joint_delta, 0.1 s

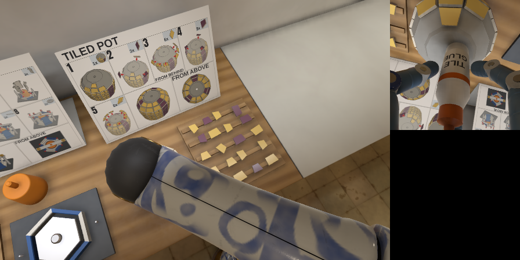R joints -54 29 -17 82 -2 58 -36, 502 339 204, 26 0 -96, 23 97 6, 46, tips 0 -31 147, 27 15 147, -27 16 147. Torso joints 483. Base. Camera 354 324 713, 34 -22 -91, -44 -89 5

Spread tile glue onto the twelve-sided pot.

R501495500490499515499519t500490500i509505500m491505500 B500500500
